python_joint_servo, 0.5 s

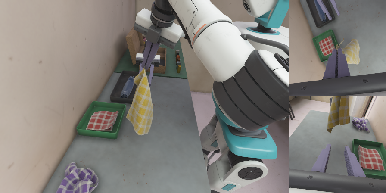R joints 80 57 -93 96 143 -51 -78, 472 -92 194, 0 86 -50, 100 0 0, 39. L joints 113 41 -79 104 -72 88 -38, 453 95 382, 23 -30 -92, -92 23 -31, 3. Torso joints 388. Base. Camera 408 623 624, 7 -81 -58, -99 -12 4
right.servo_j([1.401, 0.990, -1.618, 1.675, 2.489, -0.886, -1.358])
right.gripper.move(0.039)
left.servo_j([1.965, 0.708, -1.376, 1.813, -1.260, 1.541, -0.663])
left.gripper.move(0.003)
torso.move(0.388)
base.move(0.000, 0.000, 0.000)

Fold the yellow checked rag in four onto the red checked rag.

right.servo_j([1.467, 0.838, -1.639, 1.630, 2.467, -0.823, -1.246])
right.gripper.move(0.031)
left.servo_j([2.044, 0.658, -1.438, 1.879, -1.345, 1.560, -0.203])
left.gripper.move(0.000)
torso.move(0.389)
base.move(0.000, 0.000, 0.001)
